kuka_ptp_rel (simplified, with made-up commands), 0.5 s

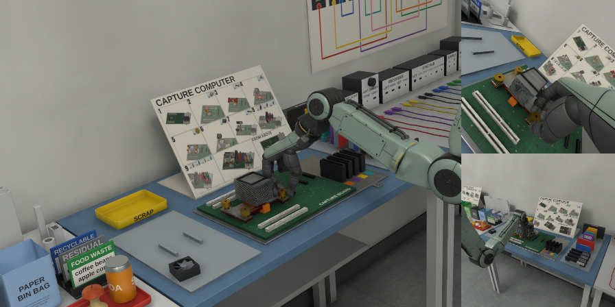R joints -3 11 103 7 -77 -10, 635 75 851, 0 0 -100, 97 25 0, 13, tips 19 41 147, 32 76 150, 8 71 147, -13 49 72. Torso joints 658. Base. Camera -389 1007 1493, 74 -56 -36, -63 -76 -11

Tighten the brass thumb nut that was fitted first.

PTP_REL {A1 -4.93, A2 -0.72, A3 1.03, A4 -13.76, A5 -0.42, A6 20.71}
GRIP(0.0)
SET_thumb({thumb_x 0.3, thumb_y -0.5, thumb_z 0.0})
SET_index({index_x 0.0, index_y 1.0, index_z -0.3})
SET_middle({middle_x 0.0, middle_y 0.2, middle_z 0.5})
SET_ring({ring_x -0.1, ring_y 1.4, ring_z -3.9})
